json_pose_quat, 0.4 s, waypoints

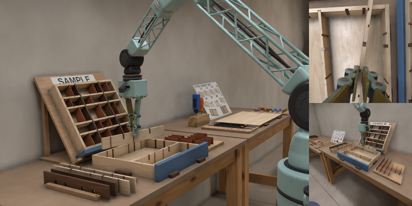R 877 -204 142, -1 0 -100, 99 -16 -1, 8. Camera -177 1108 477, 58 -81 -12, -82 -58 -2
{"arm": {"position": [0.877, -0.204, 0.142], "rotation": [0.005, -0.763, -0.646, 0.003], "gripper": 0.008}}

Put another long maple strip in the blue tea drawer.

{"arm": {"position": [0.895, -0.213, 0.128], "rotation": [0.000, -0.705, -0.709, 0.002], "gripper": 0.001}}
